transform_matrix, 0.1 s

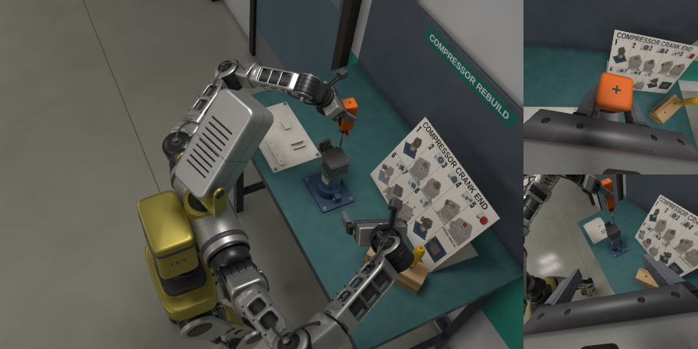R 392 -229 1253, 28 76 -59, 94 -34 0, 110. L 568 151 1175, 71 -12 -69, -16 -99 0, 42. Base. Camera -154 -715 2343, 26 52 -81, 91 -41 3
right matrix: 0.199 0.939 0.280 0.392 0.552 -0.343 0.760 -0.229 0.810 0.003 -0.587 1.253; gripper: 0.110
left matrix: 0.683 -0.164 0.712 0.568 -0.113 -0.986 -0.119 0.151 0.721 0.001 -0.692 1.175; gripper: 0.042
base: 0.000 0.000 0.000

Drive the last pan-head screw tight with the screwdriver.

right matrix: 0.200 0.939 0.279 0.393 0.552 -0.343 0.760 -0.228 0.809 0.002 -0.588 1.253
left matrix: 0.689 -0.162 0.706 0.570 -0.115 -0.987 -0.114 0.151 0.715 -0.003 -0.699 1.165; gripper: 0.032
